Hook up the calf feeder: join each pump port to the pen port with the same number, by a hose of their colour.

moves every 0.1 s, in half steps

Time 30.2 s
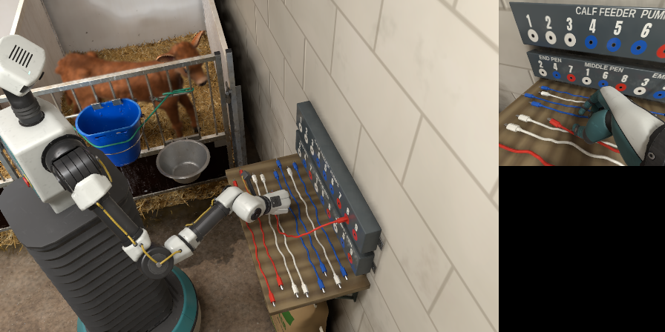C548 R511816494494581558598493520011t515529624i515565625m506544574r490540566l478539559e421786419

R470534542521518515500
R470534542515514511500
R474528533510508507500
R481516523
R489506511
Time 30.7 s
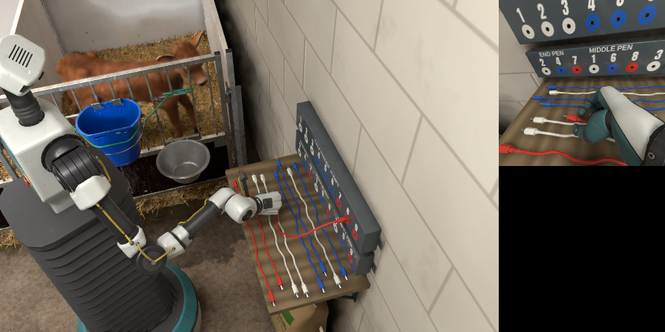C548 R505823504494573568600500509011t515529624i515565625m506544574r490540566l478539559e413793427

hold
hold
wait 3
R500498502
hold
hold
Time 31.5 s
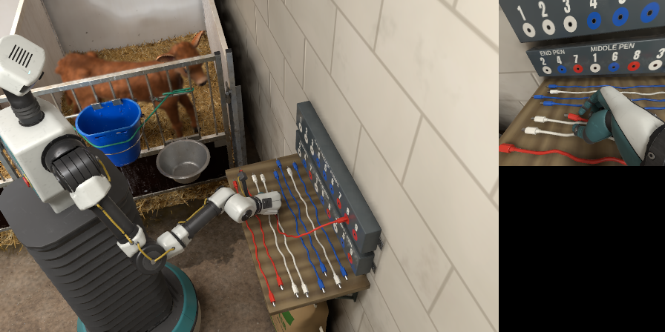C548 R505824504494573568600500509011t515529624i515565625m506544574r490540566l478539559e413793428

hold
R505504512500502500500
R513512525500506500500
R518518533500508498500
R518518533498506498500
R513520523
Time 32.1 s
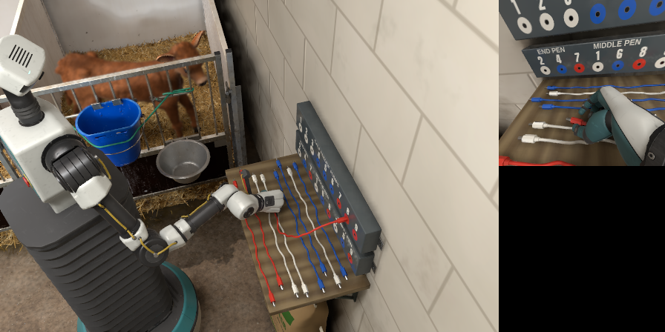C548 R508827509497573568600500505011t515529624i515565625m506544574r490540566l478539559e413795437

R510522509500502500500
R508516498
R510502499
R514496501
R514496503
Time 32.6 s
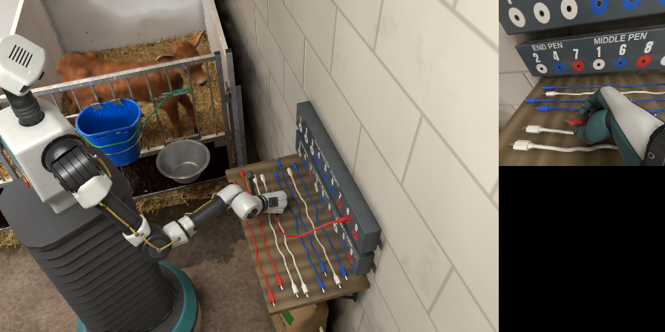C548 R511831510497573568600500504011t515529624i515565625m506544574r490540566l478539559e415795441

R514496503
R512496503
R502500500
R490508499
R488514499
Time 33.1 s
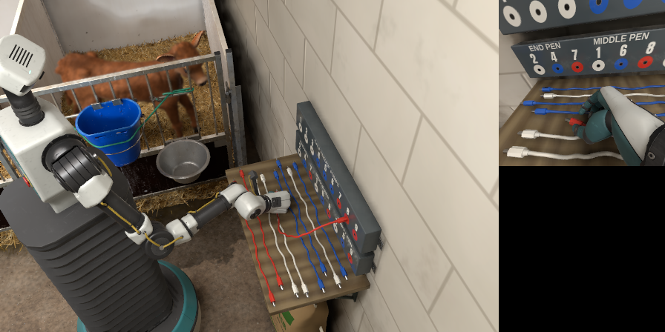C548 R513831511497573568600500504011t516528624i515565625m506544574r490540566l478539559e417794442

R490516499t499500500
R494512500
R496508502
Rt498500500
Rt498505500i500495500
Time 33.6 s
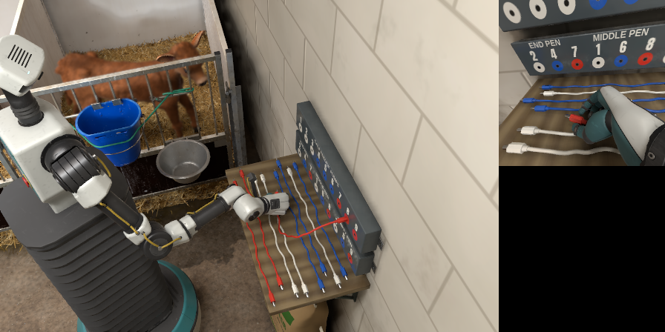C548 R512833510498573569600499504010t516529624i515565626m506544574r490540566l478539559e416795442

hold
Ri500494500
Rt498506500i500493500
Ri500493500
Rt499502499
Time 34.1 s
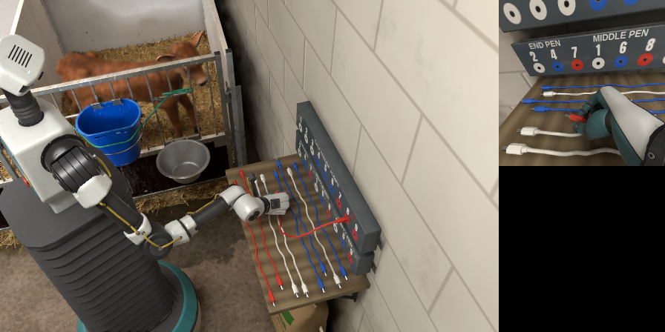C548 R513833510498573569600499504004t516533625i515560627m506544574r490540566l478539559e416795442

Rt500513495i503484494m500500499r500500499l500500499
Rt501525489i505473487m500500497r500500497l501500497
Rt503534484i507466481
Rm500500497r500500497l501501497
Rm500500497r500500497
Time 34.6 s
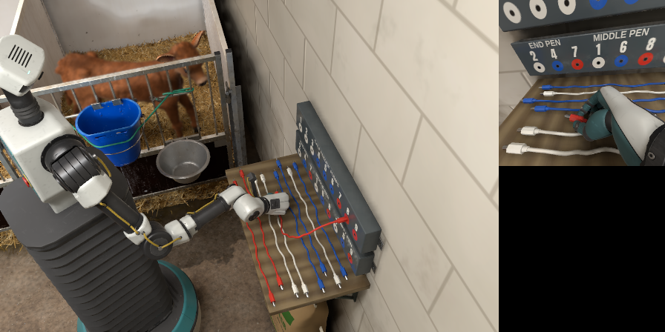C548 R513833511498573569600499504001t517535624i516558626m506544570r490540562l479540556e416795442

Rm500500497r500500497l500500498
Rm500500497r500500497l500500498
hold
R496498502498504502500m500500497r500501497l500501498
R494482502500508502500
R498466498500516504500m500500497l500501498
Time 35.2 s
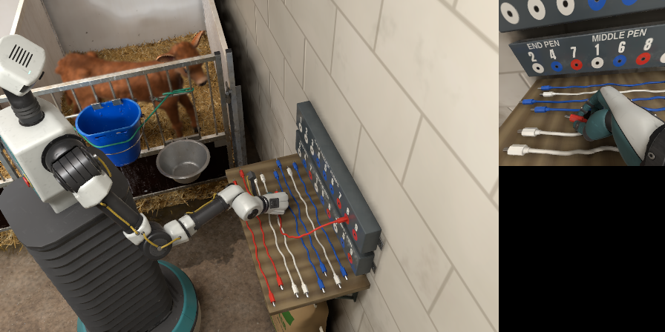C548 R512831510500573568600500501001t516535624i516558626m507544565r490541558l478541552e415795442

R505450488502526504500t502526489i505474488m500500497r500501498
R509452474502534504500t501518494i503482493l500501498
R514460465502536504500t501516495i503484494m500501498r500501499
R518468461502538506500t502519493i504480492m500501499r499502499
R520472461502538506500t501519493i503482493
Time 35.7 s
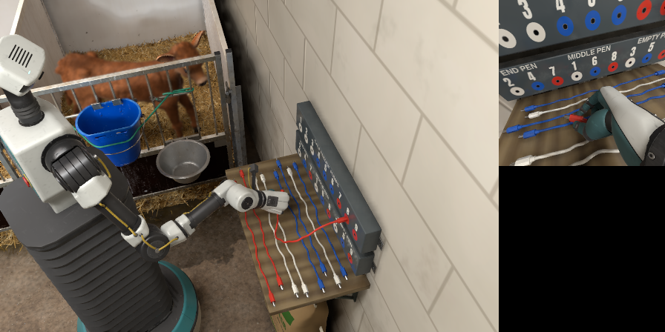C548 R517822503516572567596505471002t516534624i518558626m507545562r490542555l478542550e413796440

R518478463502538506500t501517494i501484493
R518480463502538504500
R518480463502540504500t503516495l500500501
R518482463502538504500
R520482463502538506500
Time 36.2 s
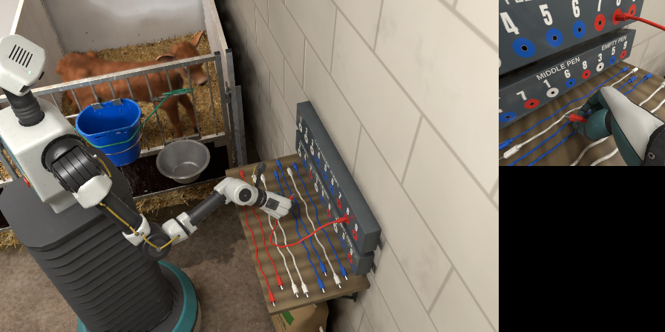C548 R522818493534572560581510442003t516534624i516558625m507545562r490543556l478542551e414796441

R520484463502538506500
R520482465502540504500
R520484465502538504500
R522484465502538504500
R526484463502538504500
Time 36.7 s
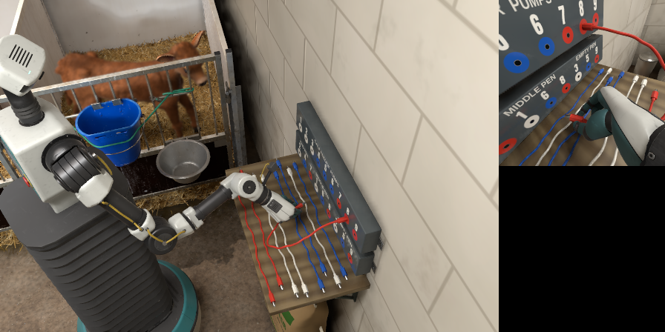C548 R529815483549573547557514419003t516534625i516558625m507545562r490543556l478542551e419794445

R530486464502540504500
R534488462500540504500
R538494468500536504500
R541502476500530504500
R539508488502520502500
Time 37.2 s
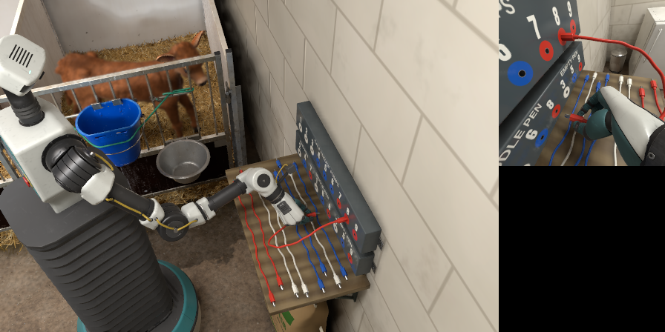C548 R539814475559575532530516406003t516534625i516558625m507545562r490543556l478542551e428788454

R526508499502512500500
R512506505500506500500
hold
R498496502
Rt503517494i503485495
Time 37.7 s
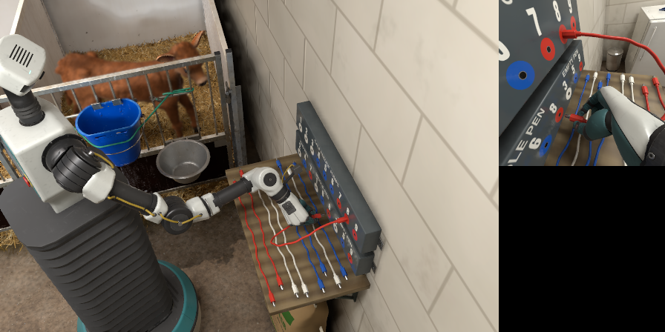C548 R542816475560575530526517405003t516534625i516558625m507545562r490543556l478542551e431785458

hold
hold
hold
Ri502483494
R498496500
R506498502500498498500
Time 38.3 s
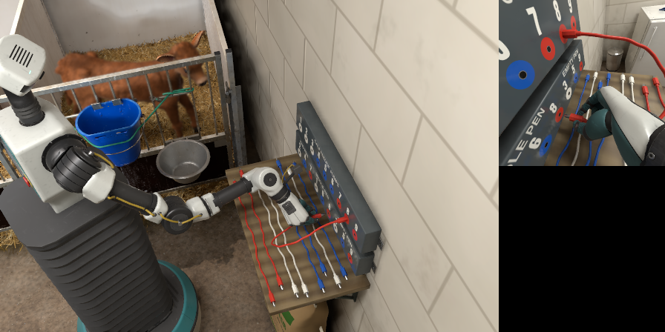C548 R542816475560575530526517405002t517535624i517559626m507545562r490543556l478542551e431785458

R514500505502496498500
R516500505
R514498505
R514494505
R512494507
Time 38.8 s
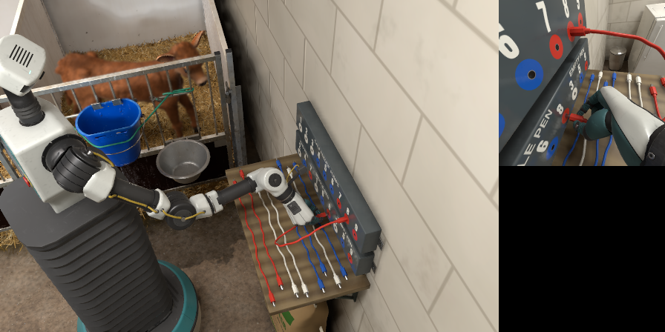C548 R547817476559574531528517406002t516535624i517559626m507545562r490543556l478542551e434782460

R512494509t503518494i502481493
R513494511t504521492i503478491
R515492513500498498500t505524490i504475489
R513494513t504526489i502471486
R513492515t506529487i501468483
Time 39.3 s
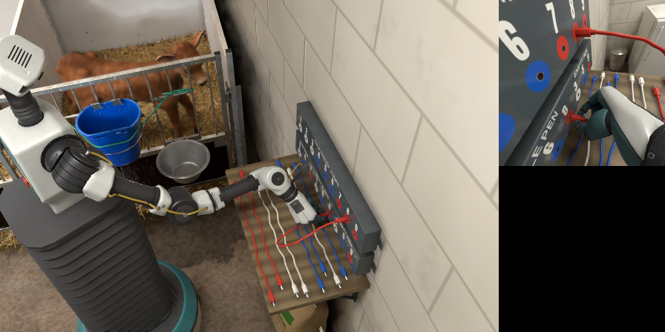C548 R549816477560574531528517405001t514536624i516559626m507545562r490543556l478542551e436779463

R511494513t509532484i507466482
R511494513
Ri507467483
Rt509531485
hold
hold
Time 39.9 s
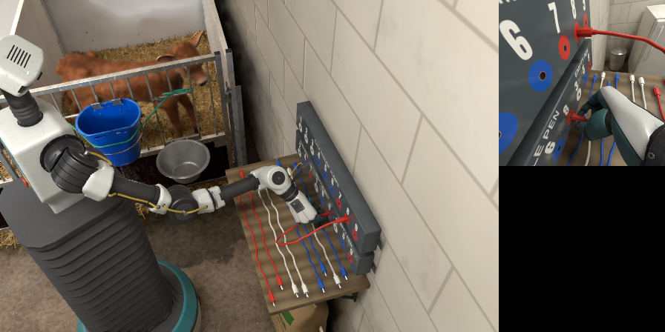C548 R549816477559574531528517405001t514537624i515560626m507545562r490543556l478542551e437778464

R508496508t505516494i503482493
R504496506t500501500i500499500
Rt500498500i500502500
R502498504t501496500i500503500
R488498499500502498500t501496500i500503499
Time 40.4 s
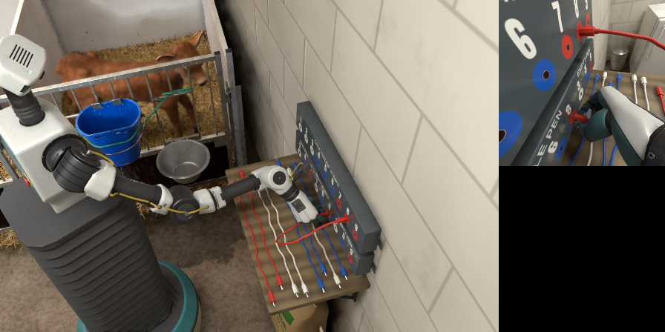C548 R550816478560574531528517406006t514534624i515564626m507545562r490543556l478542551e437779464

R472500493t500497500
R464500490500504496500
R467500488t500499500m500500502r500499502l500499501
R478500493i500499500m500498507r500498506l501498505
Rt501499501i500498500m500497507r500499505l501499503
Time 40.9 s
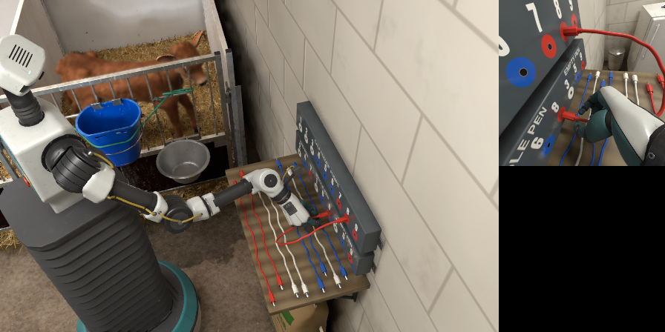C548 R544817476562573530527517405008t514531624i515565626m507544567r490541560l478540554e431784459

R498496500m500500505r500499503l501499505
Rt501504501i501494500m499501506r500499506l501499505
Rt500505500i500494500
Rt500505499i500495499r500500503
Rt501512496i502488496m500500499r500500499l500500499
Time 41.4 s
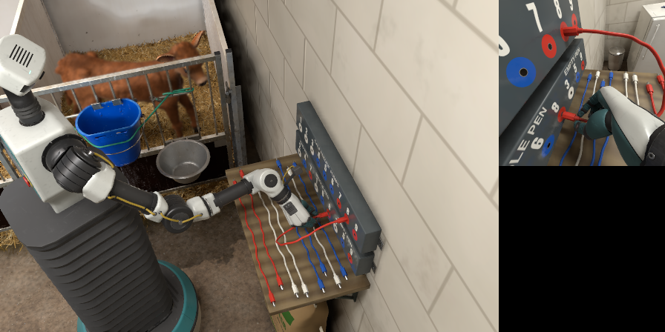C548 R544817476562573530527517405000t515536624i516558625m506544574r490540566l479539559e431784459

Rt500501500i500499500m500500501r501500500l501500500
R500496500r500500501
R504496502t501508497i501492497m500500499r500500499l500500499
R506494504t502518493i503482493m500500497r500500497l500500497
R506492506t503523491i504477490
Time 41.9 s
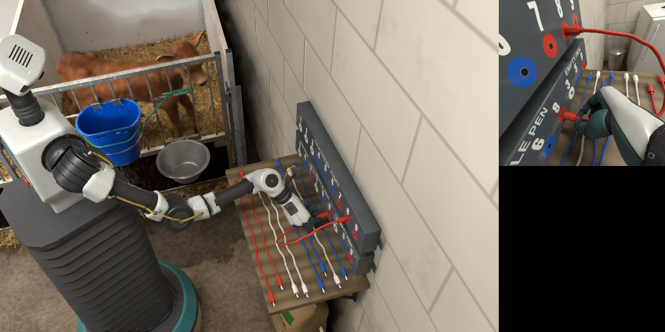C548 R545817476562573530526517405000t514538623i516556625m506544572r490540563l479539557e432784460

R508488508502500498500i504478490m500500497r500500497l501501497
R511486511m500500497r500500497
R515486513m500500497l501501498
R519488515t504522491m500500497r500500497l500500498
R521490517m500500497l500500498
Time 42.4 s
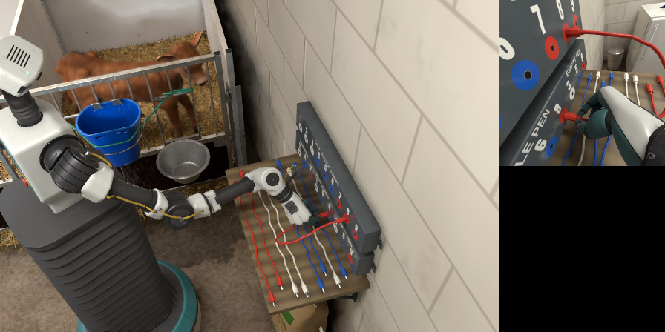C548 R545816476561573530525517405000t513539623i516557625m506544567r490540559l479540554e433782461

R523490517
R523492517m500500497r500501498l500501498
R521490517
hold
Rm500501498r499501499l500501499
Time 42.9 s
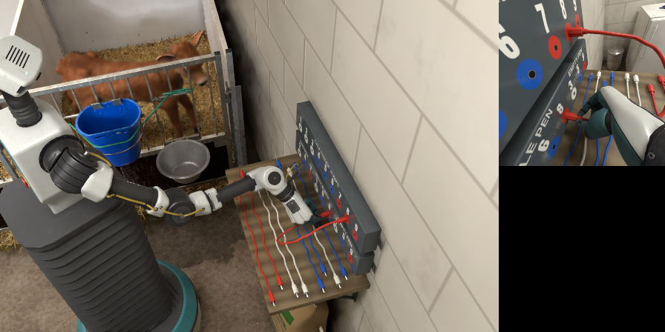C548 R546816477561573529525517405000t512540623i516557625m506544564r491541557l479541551e435781463

hold
hold
R513492513t505518493i504479491m500500501r500501500l500500501
R508494508t504507497i502490496m500499504r500500503
R504496504t503494500i500503499m500499508r500499508l501498504
R498492500t502489501i499507500m500499508l501497507
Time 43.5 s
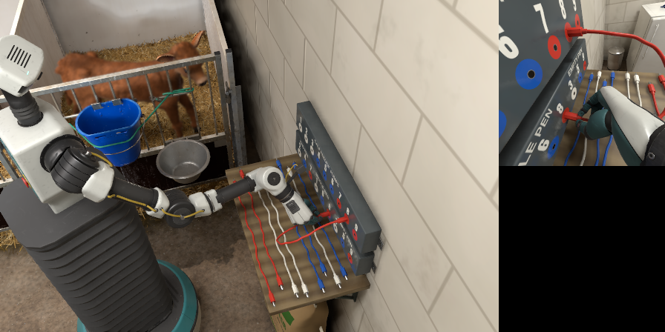C548 R546817477562573530526517405000t513538623i516558625m506544567r490541560l478541553e434782462

R488474495500498498500t502489502i499508501r500500504
R478458491i499507501m500499504r500500502
R468456500498498500500i500503500m500500502r500500502l500500502
R463460518494494502500t500500499i500501500
R456460538486488505500t500501500i500499500r500499501
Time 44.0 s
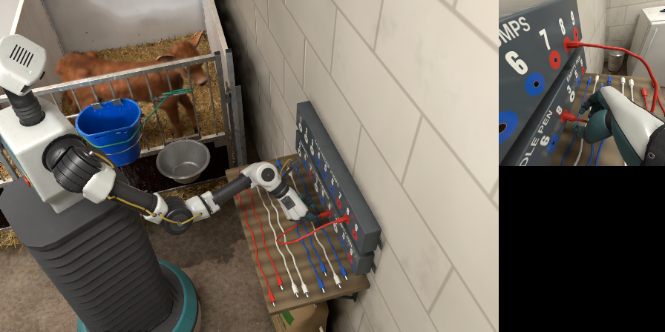C548 R541809477561573530528516405012t515528625i515566625m506544574r490541566l479539559e431785458

R449456549480482507500
R449454551476478509500
R455454548473474511500
R464446536471474511500
R471440524469474510500
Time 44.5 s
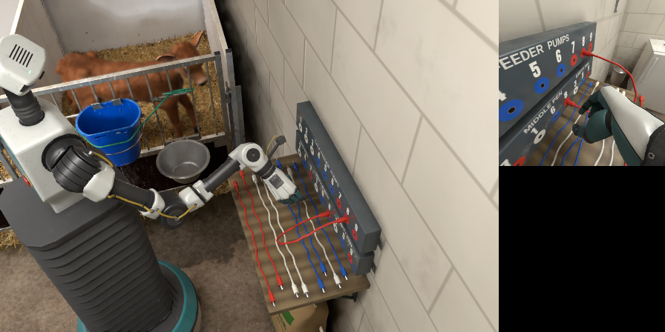C548 R530799488550583524545499411011t515529625i515566625m506544574r490540566l479539560e427787465

R475432515469474510500
R478428505469474510500
R482426497471472511500
R487428489471472511500
R493434476471474511500
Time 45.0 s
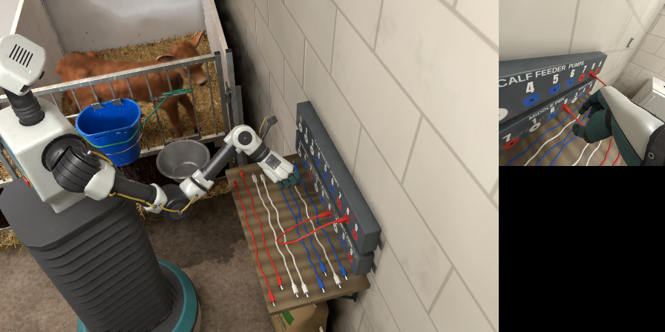C548 R525782488537592512565483426011t515529625i515566625m506544574r490540566l479539560e429784469

R502442464470474508500
R511454452469474510500
R515466447469474510500
R519476443469474510500
R521486441469474510500
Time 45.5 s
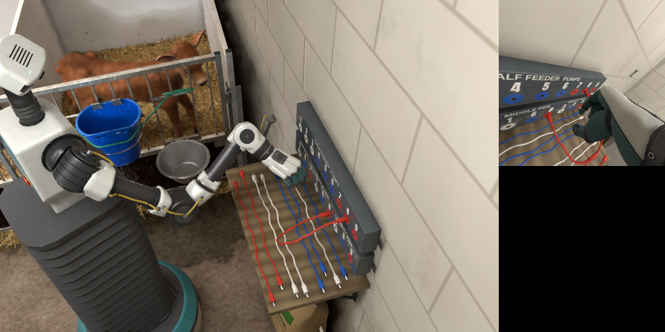C548 R527773478529596496580473446011t515529625i515566625m506544574r490540566l479539560e436780461

R525492439469476510500
R527494439470476508500
R527502443470476508500
R527512445469476510500
R525526451469476510500
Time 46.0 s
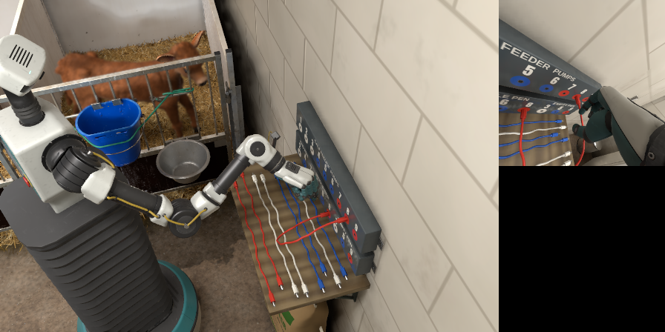C548 R535773461523594474592471475011t515529625i515566625m506544574r490540566l479539560e440777448

R522538459469474510500
R517552473471474511500
R513560485473474513500
R510564497473472513500
R508566502473472511500
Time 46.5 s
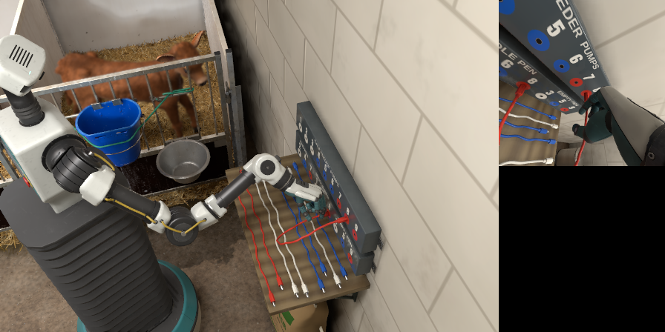C548 R540787453521588456598478504011t515529625i515566625m506544574r490540566l479539560e438778443

R506568504472472509500
R506568500472472509500
R506568494472472509500
R507570486472474509500
R510576468472476509500
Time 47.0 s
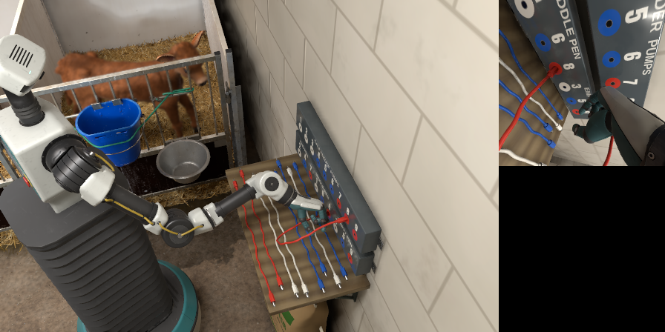C548 R543805452526577441595491531011t515529625i515566625m506544574r490540566l479539560e434782444

R512576455474478509500
R513568447484486505500
R511552450492492502500
R506534462
R503518476
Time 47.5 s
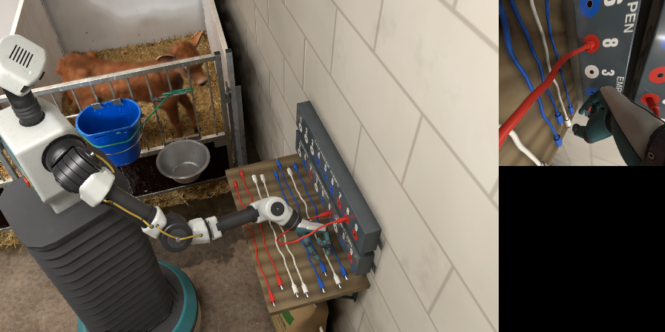C548 R546821440530569435591500542011t515529625i515566625m506544574r490540566l479539560e433783441

hold
R498498496
hold
hold
hold
R498506502504508502500i500499500
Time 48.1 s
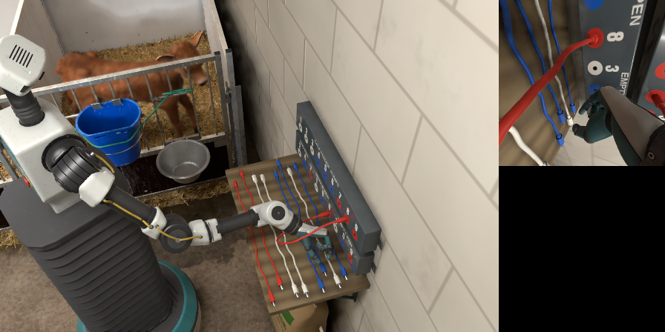C548 R547822439530570435591500542011t515529625i515566625m506544574r490540566l479539560e433783440

R500516502508518504500
R502522504510522505500
R502524504508522502500
R498530502506514500500
R496534502502506500500
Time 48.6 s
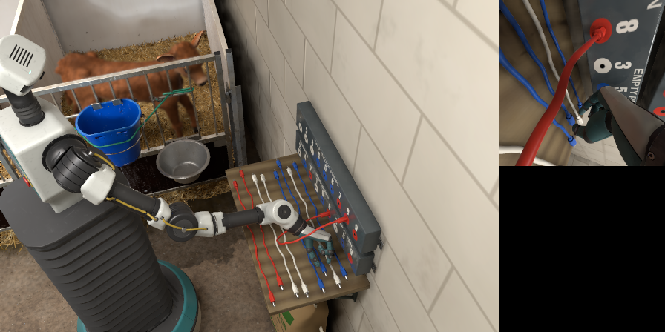C548 R547829439518574436596500528011t515529625i515565625m506544574r490540566l479539560e438779448

R496530500
R496520502
R496508500
hold
hold
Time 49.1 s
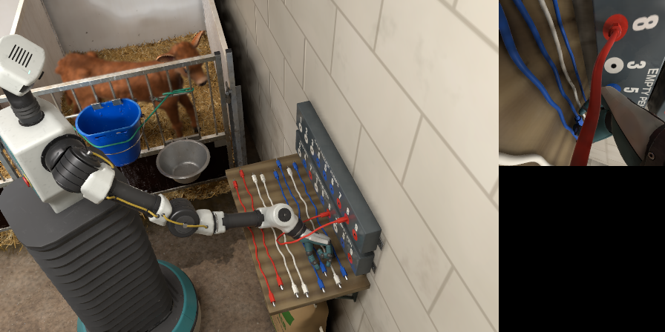C548 R547833439518574436596500527011t514529625i515565625m506544574r490540566l479539560e439778451

Rt501506500i501495500
hold
Rt501506500i501494500
Rt501506500i501493500
R494506498t501506499i501492499
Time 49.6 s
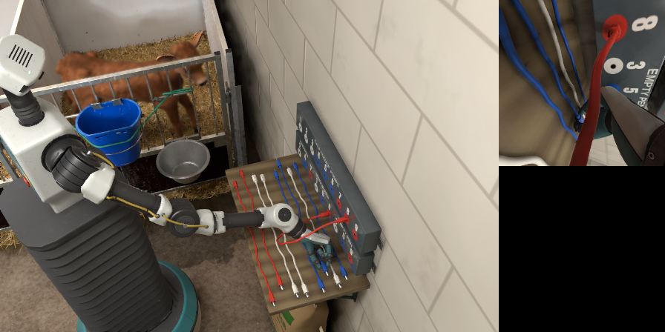C548 R547833440519574436596499527004t514534625i515563626m506544574r490540566l479539560e439778451

Rt501503499i501495499
Rt502516495i503482494m500500499r500501499l500500499
Rt503527488i505470487m500500497r500500497l501500497
Rt505535483i508462481
Rm500500497r500500497l501501497
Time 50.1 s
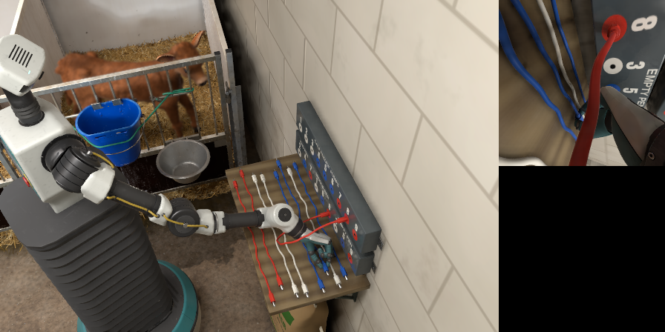C548 R548833440519574436596499528000t515538624i516562627m506544572r490540564l479539557e439778451

Rm500500497r500500497
Rm500500497r500500497l500500498
Rm500500497r500500497l500500498
hold
R492496496500498504500m500500497r500501497l500501498
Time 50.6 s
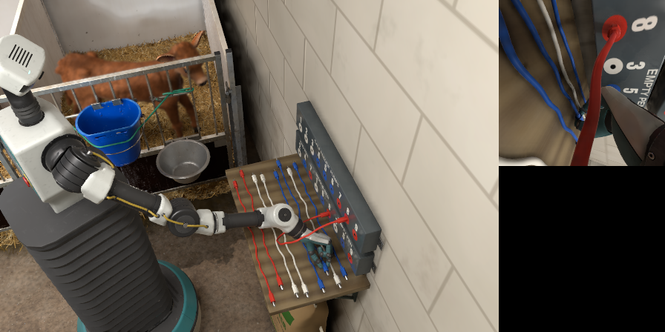C548 R548833440519574436596499528000t515538624i515561627m507544567r490540559l479540554e439778451

R492478496500496504500
R492454504498488504500m500500497l500501498
R491430518498478502500t504526488i506469486m500500497r500501498
R484424531498468504500t502518493i504477491l500501498
R478428539498462504500t502516494i504480493m500501498
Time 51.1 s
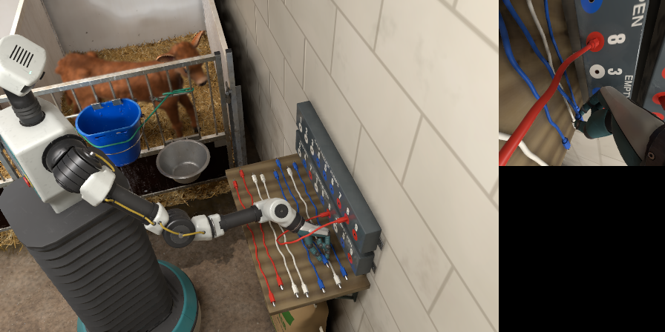C548 R546822442526574438591502541000t515537624i515561627m507544563r490541556l478541551e435782442

R476436543498460504500t502520492i504477491r499502499
R476440541498460504500t503524490i505473489
R476440537498460504500t503527489i505470487
R472438533498462504500t504530487i506467485l500500501
R468436530498462504500t505533484i507465482m500500501
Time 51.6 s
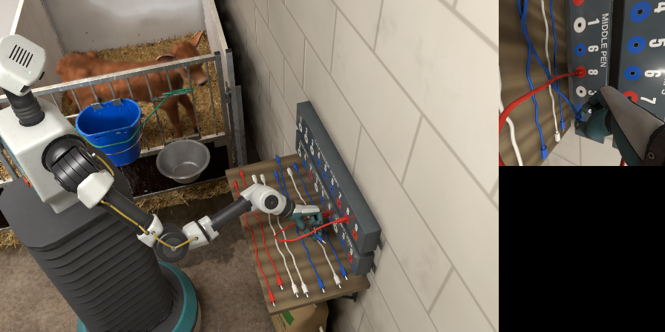C548 R542809452542574447574506567001t515537624i516561627m507545562r490543555l478542550e431782430

R466436528498460504500t505534483i507464481
R467436526498460506500
R467436524498462506500
R467434524496462508500
R465434524495462510500
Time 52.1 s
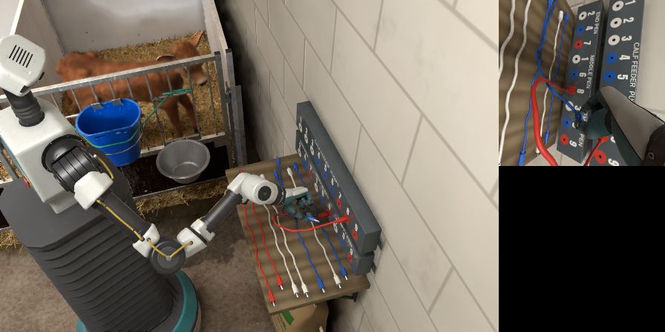C548 R534792460556574463544511589000t515538624i515560626m507545563r490543556l478542551e433774416

R467434524495462510500
R469436524493462510500
R473436525494462508500
R476436529496462506500
R486446531498462506500
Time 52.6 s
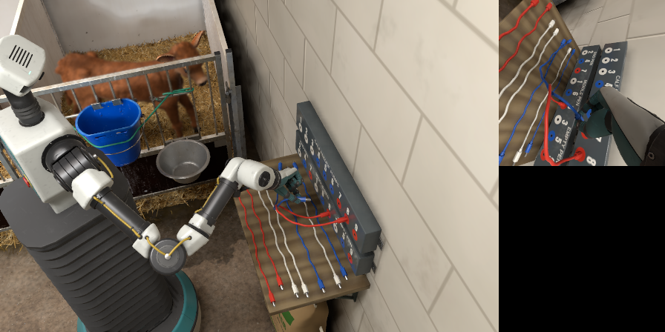C548 R527777467561577479511518598000t515538624i515560626m507545563r490543556l478542551e438760407

R498460532500462504500t505531485i507467483
R521488527502462502500t505532484i507465482
R545522522504462502500t505534483i507464481
R561544519502468502500
R559544517502478502500
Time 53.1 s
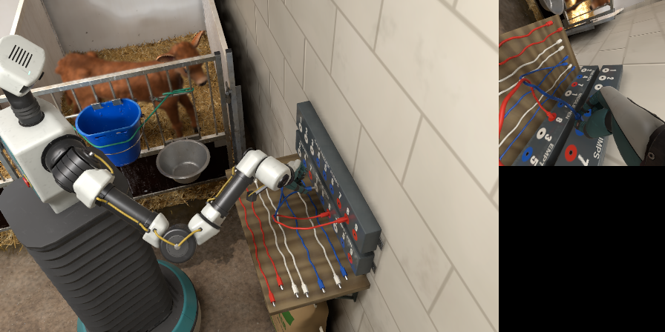C548 R534777473562578500480517596000t515537624i516560626m507545563r490543556l478542551e444762420

R547534514500488500500
R532520510
R516508505498498498500
Rt505531485i506467484
Rt504523490i504474489m500500499l500500499
